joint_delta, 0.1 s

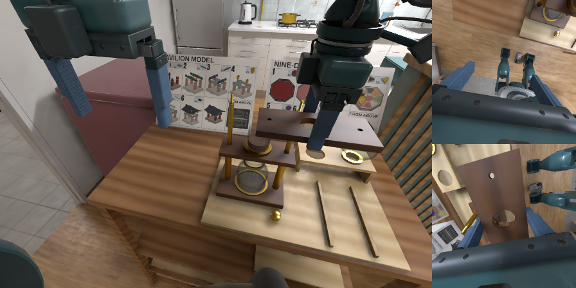R joints 124 26 -100 97 -59 93 159, 415 -76 304, 0 -1 -100, -100 1 0, 79. L joints 151 49 -110 118 -43 98 -115, 297 190 366, 0 0 -100, 0 -100 0, 110. Torso joints 385. Base. Camera 112 20 493, 75 18 -64, 23 -97 0

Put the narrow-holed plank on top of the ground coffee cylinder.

R499407513367512530471490
